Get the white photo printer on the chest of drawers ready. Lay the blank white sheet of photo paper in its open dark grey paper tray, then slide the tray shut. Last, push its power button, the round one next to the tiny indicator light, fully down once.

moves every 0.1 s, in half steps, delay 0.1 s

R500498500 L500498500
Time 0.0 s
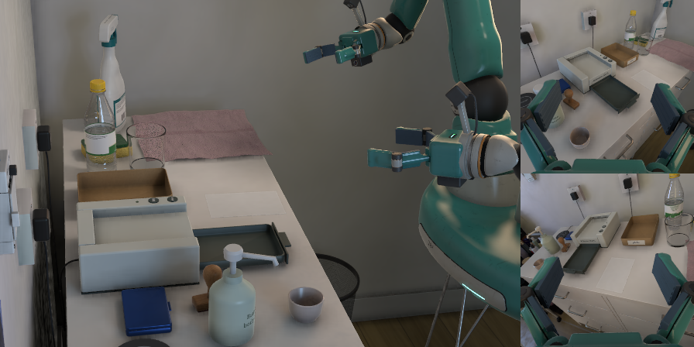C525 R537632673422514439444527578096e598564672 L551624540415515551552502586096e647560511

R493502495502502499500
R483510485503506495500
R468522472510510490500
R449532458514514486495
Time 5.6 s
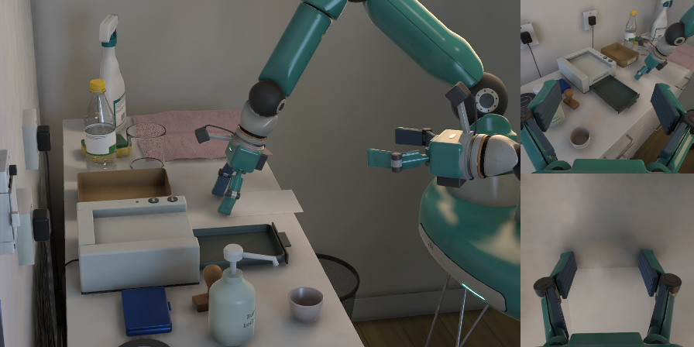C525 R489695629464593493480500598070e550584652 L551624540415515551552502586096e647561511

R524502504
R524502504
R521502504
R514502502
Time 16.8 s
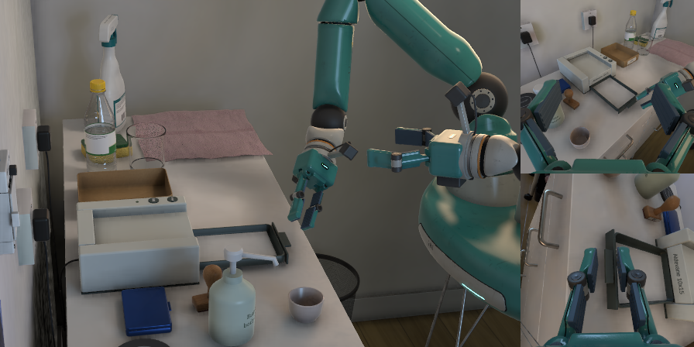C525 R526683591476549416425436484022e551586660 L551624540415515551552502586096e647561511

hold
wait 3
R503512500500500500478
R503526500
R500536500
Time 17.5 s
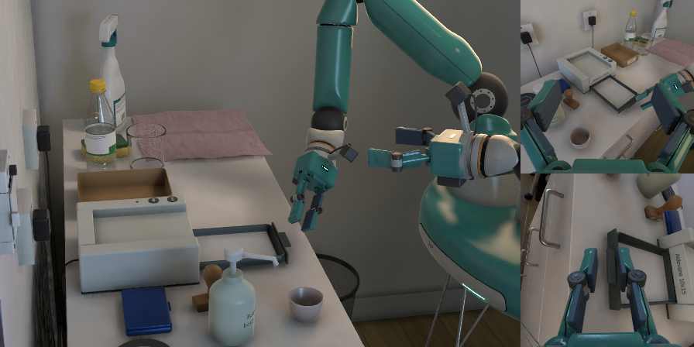C525 R527685591476549416425436484021e551587660 L551624540415515551552502586096e647560511

R494536499
R483522498
R469508494
R453500489
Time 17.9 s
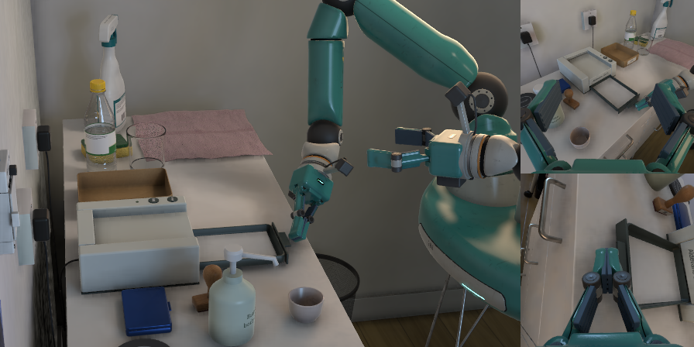C525 R524692591476549416425436484000e546594660 L551624540415515551552502586096e647561511

R440498486
R432498485
R430498486
R430498486
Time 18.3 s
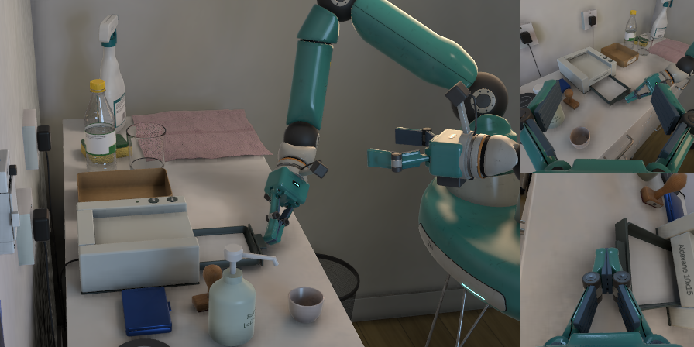C525 R509692588476549416425436484000e543596656 L551624540415515551552502586096e647560511

R430496486
R430496486
R430496486
R436498487
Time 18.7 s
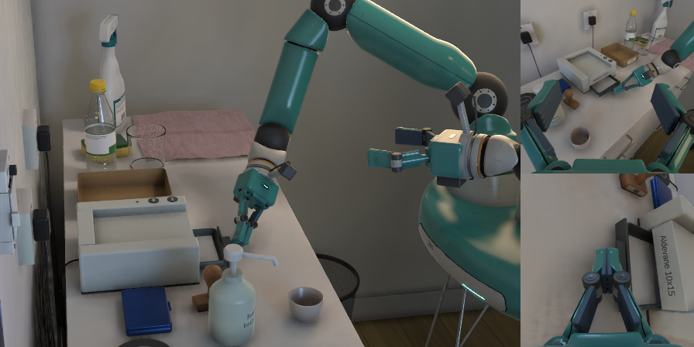C525 R495692584477549416425436483000e539601652 L551624540415515551552502586096e647560511

R443498489
R460498491
R476496496
R488496497
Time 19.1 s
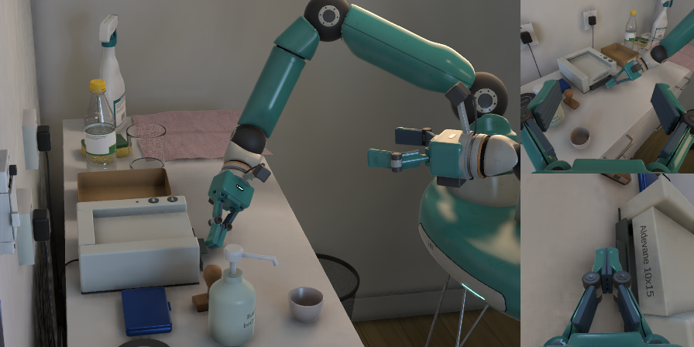C525 R486692583476549416425436483000e537604649 L551624540415515551552502586096e647560511

R492496499
R492498499
R492498499
hold
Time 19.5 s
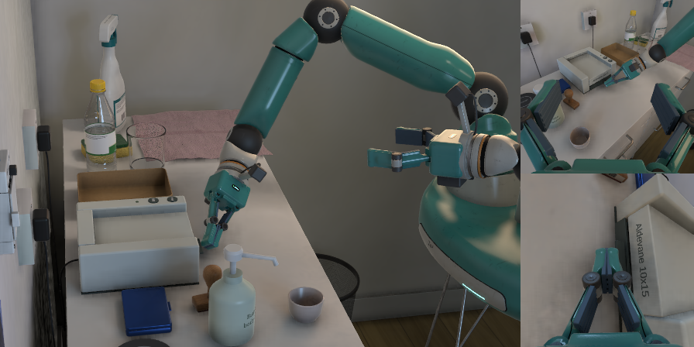C525 R484692582476549416425436484000e537605649 L551624540415515551552502586096e647560511

hold
hold
hold
R507490502504494502500
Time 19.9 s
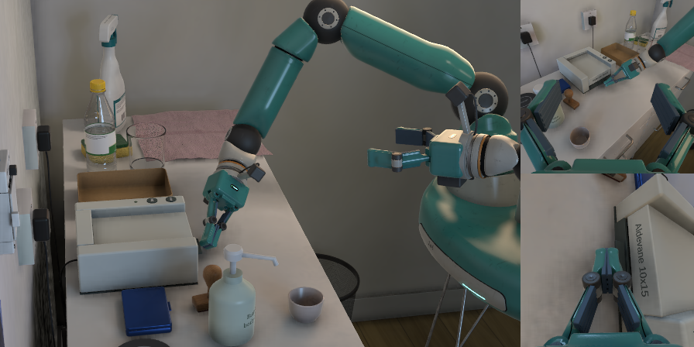C525 R484692582476549416425436484000e536605649 L551624540415515551552502586096e647561511

R515482503507486502500
R527472505511478507500
R529464508513472510500
R519458508517470512500
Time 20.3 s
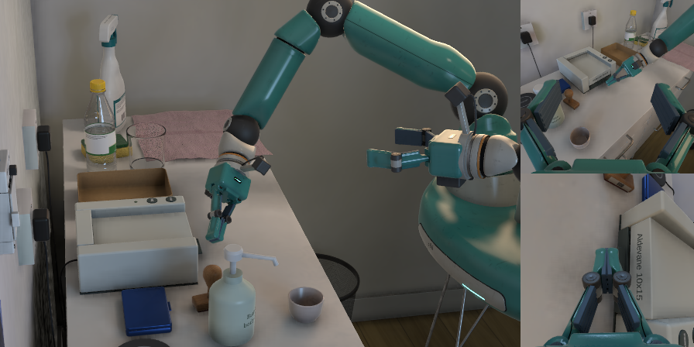C525 R488687583486554417432434468000e539600649 L551624540415515551552502586096e647561511

R506458508520472515500
R496458508521474517500
R491460507521476517500
R486460508522478518500
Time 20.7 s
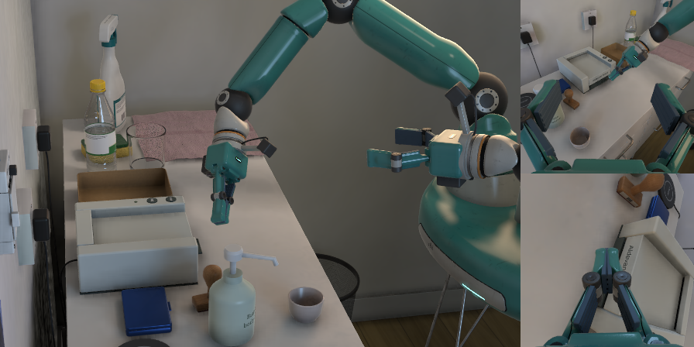C525 R488678585494565424448434447000e543593647 L551624540415515551552502586096e647561511

R486462508522480518500
R483464508523480520500
R479464509525482519500
R473468511525484519500
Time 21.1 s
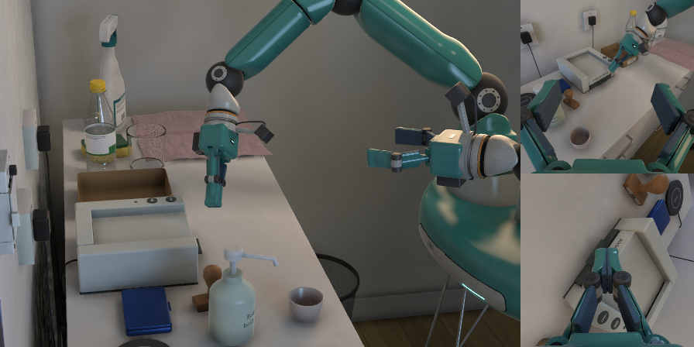C525 R484671587495577436466438429000e545589644 L551624540415515551552502586096e647561511

R469474512526486520500
R464480513528486519500
R463484514529488518500
R460490514531490519500
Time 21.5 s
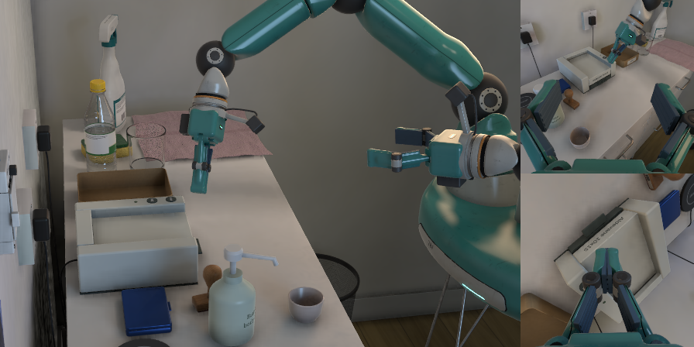C525 R477667590489587452482450415000e545588640 L551624540415515551552502586096e647561511

R458494515531492519500
R457496514531494519500
R457498514532494518500
R459498512532496518500
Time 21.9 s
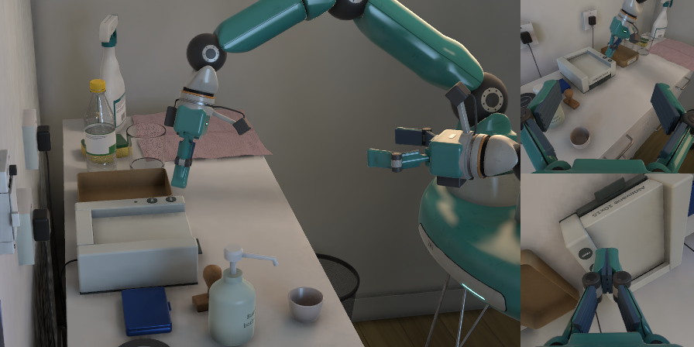C525 R469666592480593469491466406000e544589636 L551624540415515551552502586096e647560511

R459500512532496518500
R459504509532496518500
R461512505531496516500
R470512501526496513500
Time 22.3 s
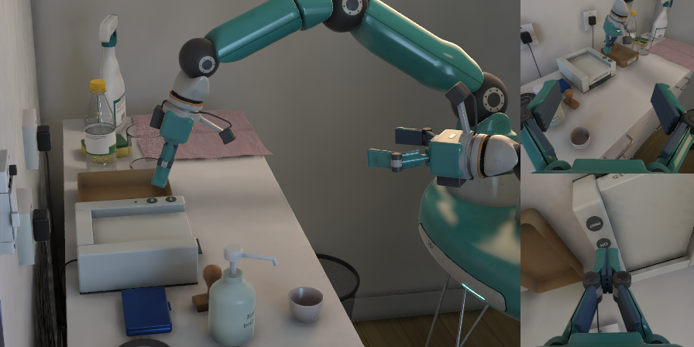C525 R459668594468594492498491400000e541595627 L551624540415515551552502586096e647560511

R479510499519498511500
R489504499511498507500
hold
hold
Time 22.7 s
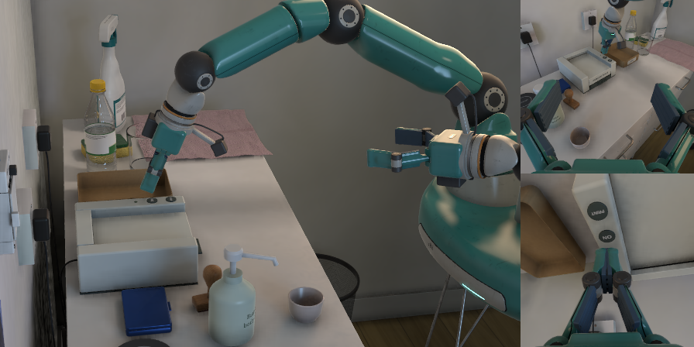C525 R455670594464593500499500400000e540597624 L551624540415515551552502586096e647560511

hold
R500508503
R498516504498502501500
R500520503
R500516500
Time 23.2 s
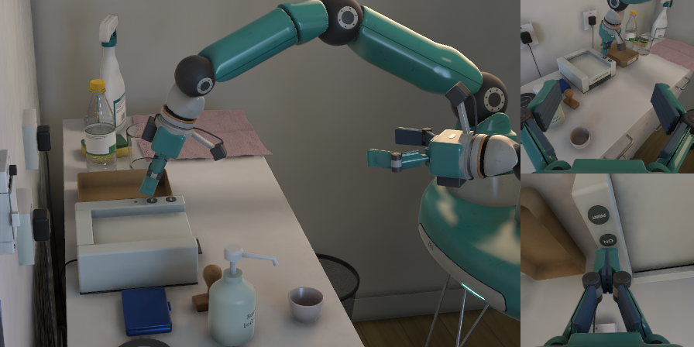C525 R455673595463593500498500400000e539598624 L551624540415515551552502586096e647561511

R500514500
R501512502
R501514502
R501520502
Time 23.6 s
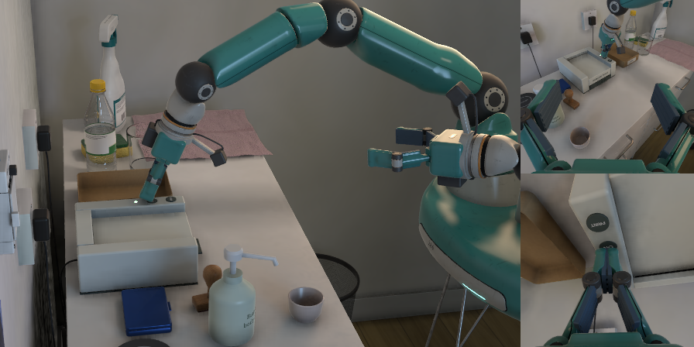C525 R455674595462593500499499400000e539599624 L551624540415514551552502586096e647560511

hold
R501520502
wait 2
R501510502
R501496502
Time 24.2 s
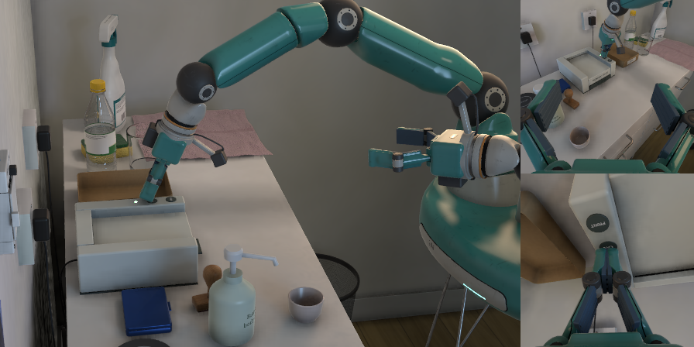C525 R455674595462593500499499400000e539599624 L551624540415514551552502586096e647561511

R503474500
R507448502500500500540
R521428504500500500540
R535424508500500500540
